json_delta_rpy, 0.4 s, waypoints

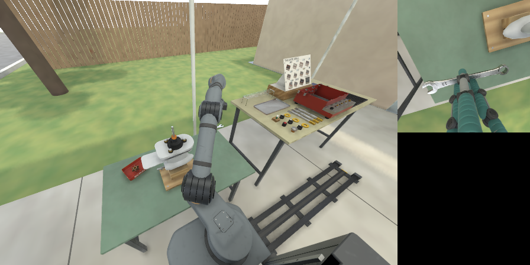R 583 -260 292, -1 2 -100, -46 89 3, 21. Base. Camera 14 131 860, 66 -34 -67, -45 -89 0

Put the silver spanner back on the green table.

{"arm": {"position": {"x": 46.7, "y": -31.5, "z": -133.5}, "rotation": {"roll": -1.1, "pitch": -0.7, "yaw": 26.0}, "grip": 0.00}, "base": {"forward": 0.0, "left": 0.1, "turn_left": 0.0}}
